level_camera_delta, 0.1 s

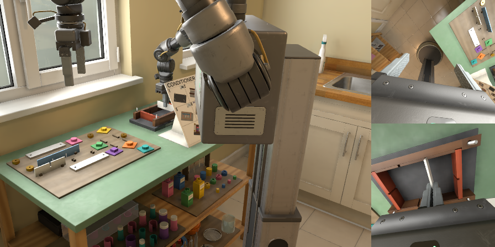R -88 618 1740, 0 100 0, 64 0 77, 3. L -281 241 895, 0 100 0, -2 0 100, 110. Base. Camera 693, 1 38 92, 100 -2 0

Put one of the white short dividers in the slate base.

R500515500500500500497 L500500500 B500500500
